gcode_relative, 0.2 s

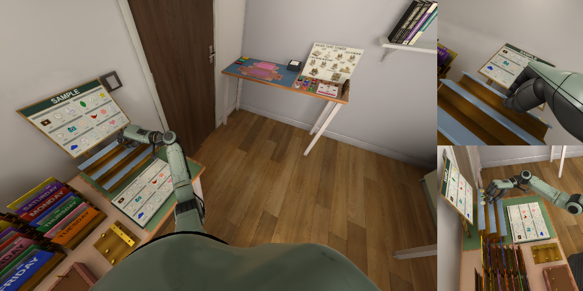R 792 50 155, 50 59 -63, 48 41 77, 0, tips 20 44 149, 22 69 150, 8 52 90, -13 48 80. Base. Camera 95 -45 722, 55 -38 -75, -57 -82 0

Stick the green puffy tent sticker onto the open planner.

G91 G1 X21.5 Y-2.0 Z-5.1 A2.1 B-2.6 C0.5 S0.1
